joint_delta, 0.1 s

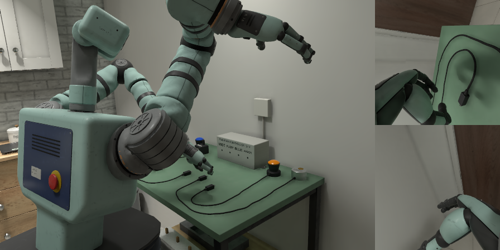R joints 139 18 44 134 -55 -130 39, 226 -444 434, 86 -6 -51, -19 -96 -21, 81, tips 13 -10 103, 18 89 104, 3 90 105. L joints 130 28 -111 119 34 -34 64, 402 -128 65, 57 -13 -81, 24 97 0, 15, tips 14 -20 90, 14 -58 92, 5 -37 63. Torso joints 184. Base. Camera -306 -647 424, 75 62 -22, 63 -78 -6

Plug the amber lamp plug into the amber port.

R499499500500500500501500 L481494499491489495498499t500500500i500500500m500500500
